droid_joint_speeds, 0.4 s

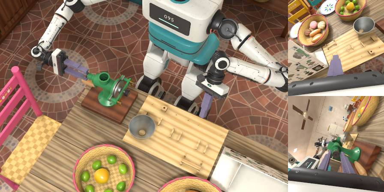R joints 59 54 -74 57 -11 94 -30, 480 -234 164, -10 99 0, 20 3 -98, 38. L joints 45 76 -23 144 -107 101 40, 386 323 202, 49 10 -87, -21 -95 -22, 0. Torso joints 315. Base. Camera 1127 524 1664, -41 -27 -87, -55 84 -1

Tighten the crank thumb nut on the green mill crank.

[-0.18, -0.05, 0.36, -0.01, -0.20, 0.04, -1.99, 0.70, 0.00, 0.00, 0.00, 0.00, 0.00, 0.00, 0.00, 1.00, 0.000, 0.000, 0.000, 0.000]
